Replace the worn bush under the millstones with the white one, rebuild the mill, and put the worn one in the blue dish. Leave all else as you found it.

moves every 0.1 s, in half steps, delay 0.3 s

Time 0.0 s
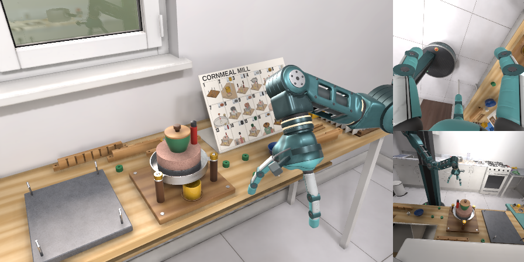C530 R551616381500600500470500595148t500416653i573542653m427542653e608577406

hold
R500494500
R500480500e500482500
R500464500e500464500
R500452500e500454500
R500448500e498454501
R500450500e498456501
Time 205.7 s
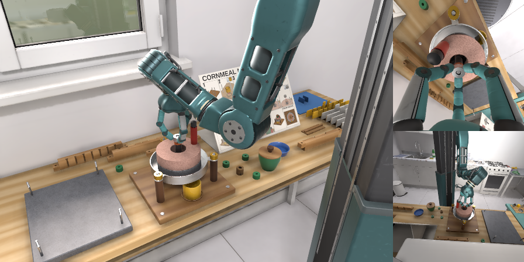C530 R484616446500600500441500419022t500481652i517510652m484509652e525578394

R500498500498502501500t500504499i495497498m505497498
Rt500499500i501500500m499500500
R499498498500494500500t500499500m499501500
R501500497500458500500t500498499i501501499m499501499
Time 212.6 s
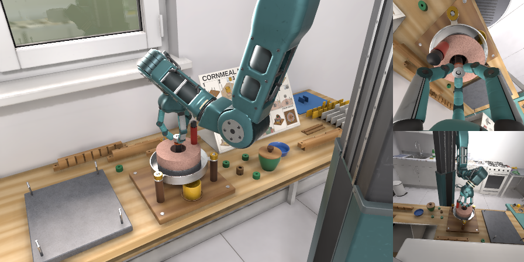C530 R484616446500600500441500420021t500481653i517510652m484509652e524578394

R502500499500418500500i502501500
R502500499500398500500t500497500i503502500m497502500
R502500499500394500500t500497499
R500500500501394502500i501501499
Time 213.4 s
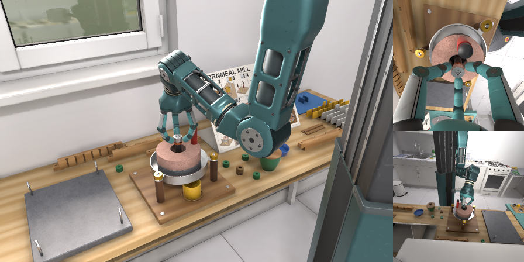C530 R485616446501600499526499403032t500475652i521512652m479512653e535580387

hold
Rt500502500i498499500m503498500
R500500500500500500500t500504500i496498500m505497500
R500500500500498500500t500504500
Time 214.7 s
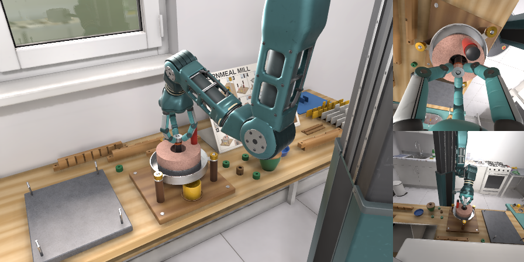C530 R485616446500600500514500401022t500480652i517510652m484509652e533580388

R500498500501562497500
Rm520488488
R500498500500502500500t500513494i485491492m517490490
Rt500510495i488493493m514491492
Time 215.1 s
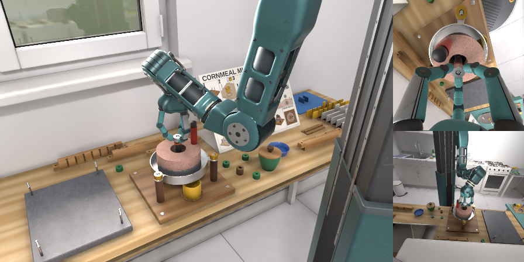C530 R484616446499600500449499414021t500480652i516509652m484509652e526579393

Rt500508497i491495496m511493495
Rt500503499i497498499m504498499
R502500499500502500500t500499500i500500499m499500500
Rt500499500i501500500
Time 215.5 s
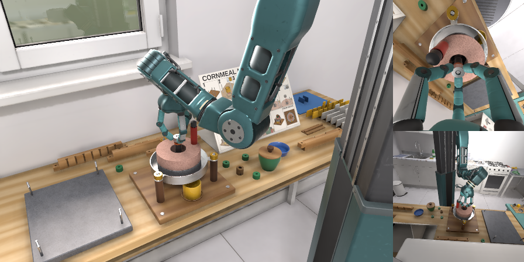C530 R484616446500600500441500419022t500480652i517510652m484509652e525578394

R502500499500496500500t500498499i501501499m499501499
R500500500499458498500t500498500i502501500m499501500
R500500500497416499500t500498500m498501500
R502500499500398500500
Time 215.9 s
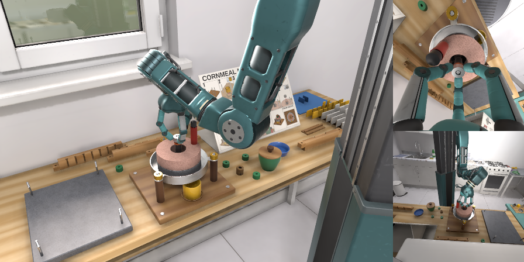C530 R485616446500600500441500419026t500478652i518511652m482510653e525578394

R502500499501396502500t500500499
R500500500501396502500t500499500i501501500m498501499
R498498501501402502500
R499498503501438502500m498501500
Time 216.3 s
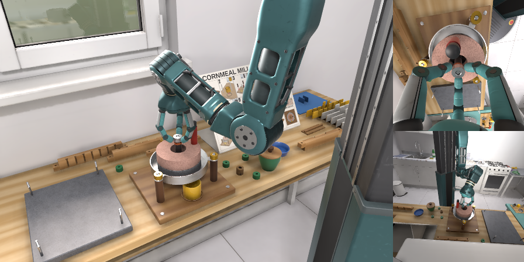C530 R485616446501600500496500400029t500476652i520511652m481511653e531580390

Ri501501500
hold
R499500498501500502500
hold
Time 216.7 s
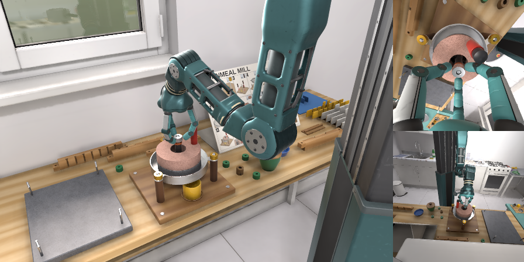C530 R484616446500600500551500414032t500476652i521512652m479512652e536580386

hold
Rt500502501i499499501m503499500
R500502500499498498500t500504501i497498501m504497500
Rt500505500i496498500m505497500
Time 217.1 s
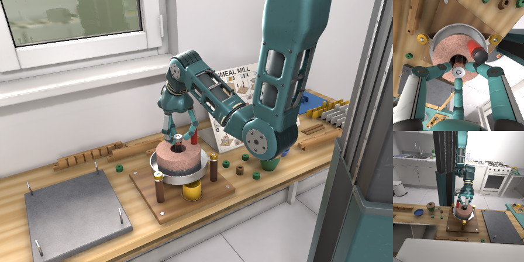C530 R484616446500600500551500414033t500475652i521512652m479512653e537580386

R500500500500498500500t500506500i495497500m505497500
R500498500500498500500t500501500i495497500m505497500
R502498499500504500500t500504498i496497498m504498498
R502500499500542500500t500510495i488493493m512493493
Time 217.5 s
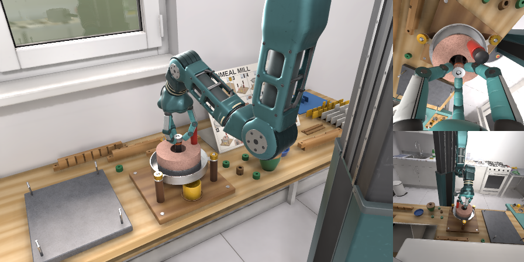C530 R484616446500600500552500415025t500479653i519511653m483510653e537580386

R500502500500584500500t500516492i482490489m518489489
R500500500500602500500t500513494i487492492m514491491
R500498500500606500500t500514494i485491492m516491491
R500498500500606500500t500515493i484490491m518489490
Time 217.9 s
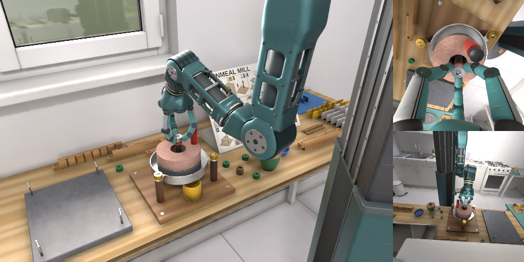C530 R485616446500600500533500406022t500480653i517510652m484509653e536580386

R500498500500598500500t500517492i482489489m520488488
R500498500499562498500
R500498500499522498500
hold
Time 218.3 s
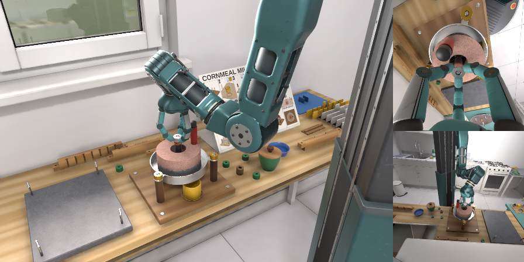C530 R484616446499600500457500410021t500481652i516509652m484509652e529579391

R500498500500500500500
hold
Rt500512494i486492492m515491491
Rt500504499i495497498m505497498
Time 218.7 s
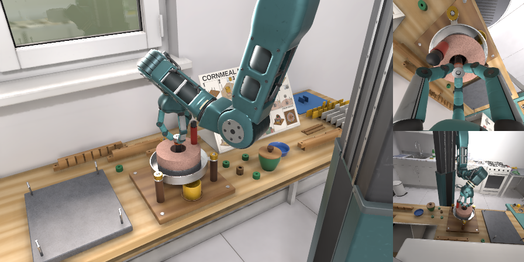C530 R484616446500600500441500419021t500481652i516509652m484509652e525578394

R502498499500502500500t500499500i501500500m499500500
Rt500499500m499501500
R500500500500496500500t500498500i501501500m499501500
R500500500500458500500t500498500i502501500m499501500
R500500500500418500500t500497499i503502499m498501499
R502500499500398500500
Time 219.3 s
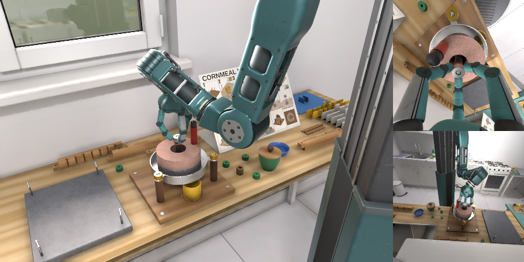C530 R485616446500600500440500420026t500479653i518510652m482510653e525578394

R502500499500394500500t500499500i501501500m498501500
R502500499501394502500m498501500
R500500500501402502500
R498498501501440502500
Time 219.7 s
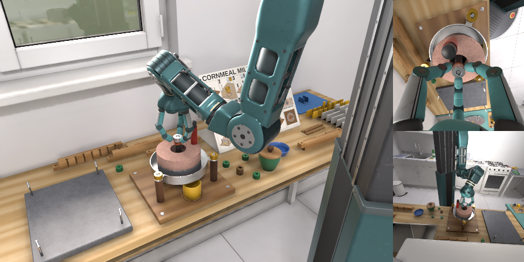C530 R485616446501600500496500400031t500476652i521512652m480511652e533580389

R498500501501478502500t500499500
R500500500
hold
Rt500503500i498499500m501499500
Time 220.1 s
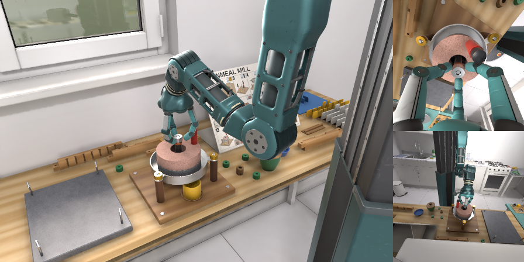C530 R485616446500600500550500413032t500476653i521512652m479512652e537580386

Rt500505500i496498500m503498500
Rt500505500
R500500500500498500500t500505500i496498500m503498500
Rt500500499i500500501m503498500
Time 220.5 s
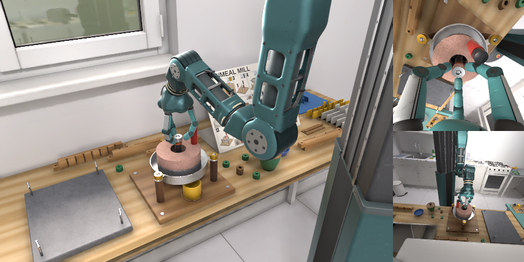C530 R485616446500600500551500414031t500476653i520512652m479512652e537580386

R500502500500498500500i501500500m504498501
R500502500500504500500t500505498i495497498m503498499
R502500499500542500500t500511497i487493494m509495495
R500500500499582498500t500514495i484490492m513492492
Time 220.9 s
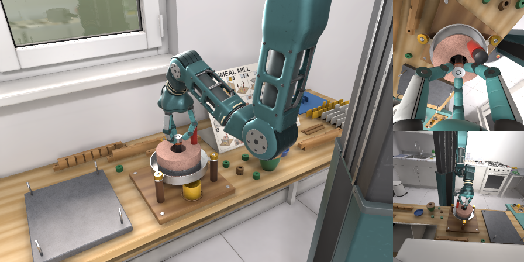C530 R484616446500600500552500415026t500479653i519511653m482510652e537580386

R500500500499602498500t500514494m514492491
R500500500500606500500t500515493i483490490m516491490
R500500500500606500500t500516492i482489489m518490489
R500498500500600500500t500517492i481489488m518489489
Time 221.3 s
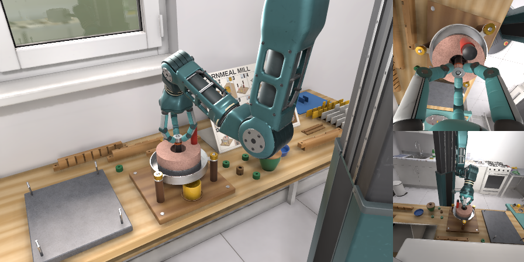C530 R485616446500600500515500401022t500481652i517510652m483510652e535580387

R500498500500562500500i481489489
R500498500500522500500
Rt500514494i484490491m515491491
Rt500512495i487492493m513492493
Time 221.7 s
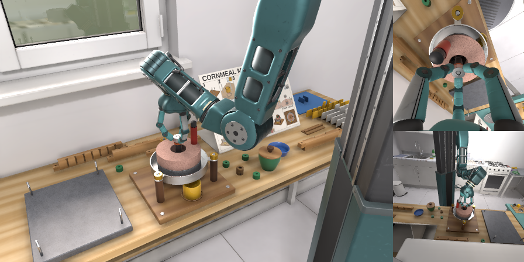C530 R485616446500600500444500417021t500481652i516509652m483510652e526579393

Rt500509496i490494495m510494495
R500498500500500500500t500503499i496498499m503498499
R500498500500502500500t500499500i501500500m499500500
hold
R500500500500496500500t500499499i501501499m499501499
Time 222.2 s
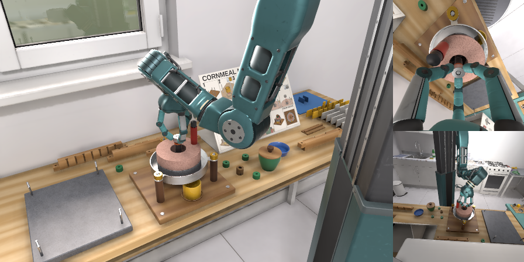C530 R485616446500600500441500419023t500481652i517510652m483510652e525578394

R500502500500458500500t500498499i501501499m498501499
R499500498500416500500t500497500i502501500m497501500
R501500497500398500500i502501500m498501500
R502500499500396500500
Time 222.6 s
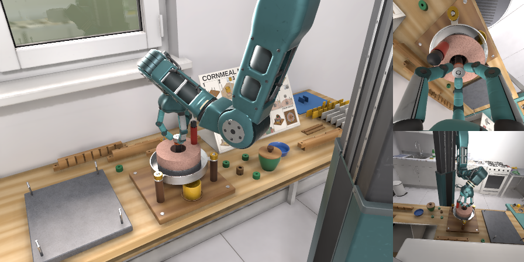C530 R484616446500600500451500413027t500478652i519511652m481511651e526579393

R503500501501396502500
R501500502501402502500t500499500m499500501
R499500503501438502500
hold
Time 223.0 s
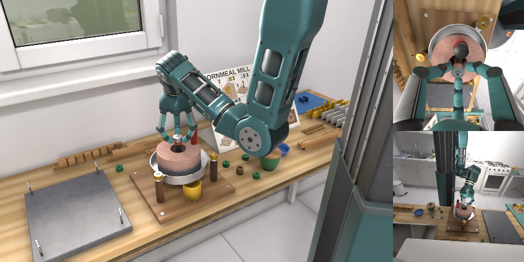C530 R485616446501600500516499401031t500476652i521512652m480512652e533580388

hold
hold
R501498497500500500500t500505500i496498500m504497500
R501500497500498500500
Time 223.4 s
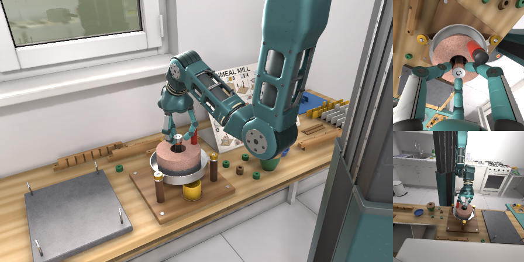C530 R484616446500600500551500414032t500475652i521512652m479512653e537580386

Rt500505500i496498500m505497500
R500500500500498500500t500500499i499499500m505497500
R500500500t500504498i496498498m504498498
R500500500500504500500t500510496i488493494m511494494
R500500500499542498500t500513495i485491492m514492491
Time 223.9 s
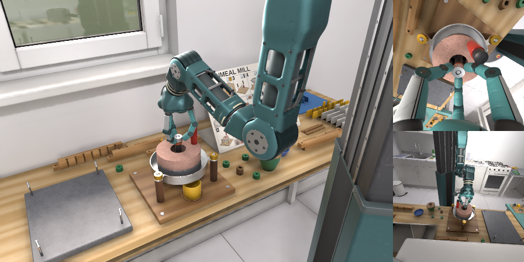C530 R485616446500600500552500414025t500479653i518511653m482510653e537580386

R500500500499582498500m514492492
R500500500500602500500t500512495m514492492
R500500500500606500500t500514494i484490491m516490491
R500500500500606500500t500515493i482489490m518489489
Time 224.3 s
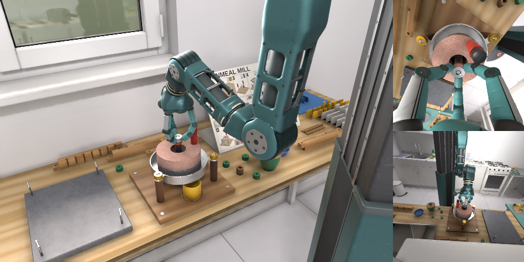C530 R485616446500600500533499406022t500480652i517510652m484509652e535580387

R500498500500600500500t500516492i481489489m519489488
R500498500499562498500
R500498500499522498500
hold
